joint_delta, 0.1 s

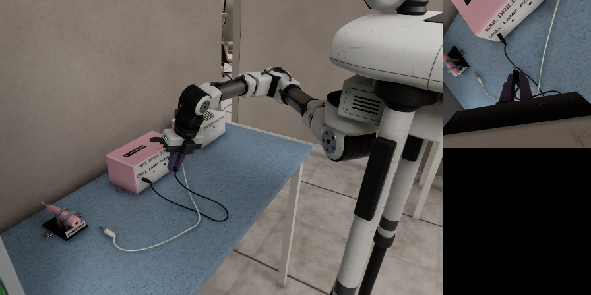R joints 31 95 -81 124 83 -86 -73, 637 245 135, 28 17 -94, -20 -95 -23, 11. Torso joints 641. Base. Camera -17 759 648, 59 -65 -48, -74 -67 0

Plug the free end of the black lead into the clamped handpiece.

R398504480438487513480489 B500500500
